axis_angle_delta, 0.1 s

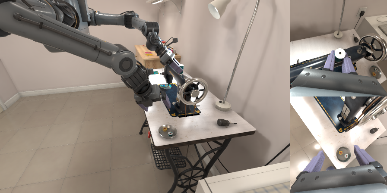R 405 -429 892, 46 30 -83, 85 -43 32, 94. L 590 -217 973, 65 -35 -67, -48 -88 0, 25. Base. Camera 276 -932 1238, 13 86 -50, 98 -17 -3

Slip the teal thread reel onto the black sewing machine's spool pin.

right position: 0.0 0.0 0.0
left position: 0.0 0.0 -0.2; rotation: 0.83 0.55 -0.04 0.3; gripper: 5.5
base: 0.0 0.0 0.0
